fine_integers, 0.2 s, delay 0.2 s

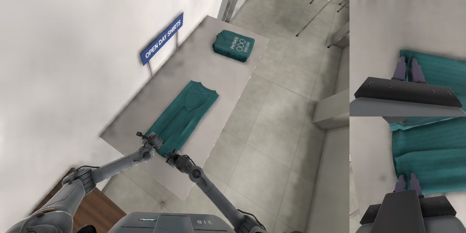R 271 47 821, 27 43 -86, 83 -55 -2, 18. L 377 203 822, 26 43 -87, 83 -55 -2, 18. Base. Head 2 69. Camera 216 2 1679, 36 1 -93, 3 -100 0
27113,4712,82122,-24673,-13193,-6620,1790,37709,20309,82179,-24740,-13245,-6474,1765,0,0,0,322,12000

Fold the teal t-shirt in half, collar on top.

27448,4318,81711,-24697,-13175,-6563,926,38034,20060,81977,-24752,-13220,-6458,919,-1,-5,-1,323,12000
